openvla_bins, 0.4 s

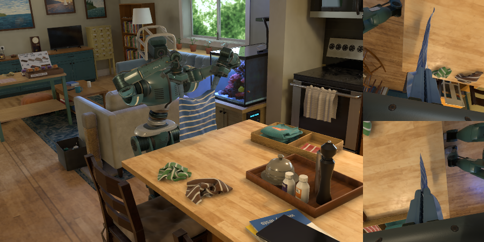R -2 -143 1946, 15 90 40, -61 -23 76, 3. L 184 -195 2075, -35 94 1, 60 23 -76, 2. Base. Camera 843, -5 -94 -33

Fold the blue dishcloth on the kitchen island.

128 128 128 128 128 128 11 128 128 128 128 128 128 1 128 151 129
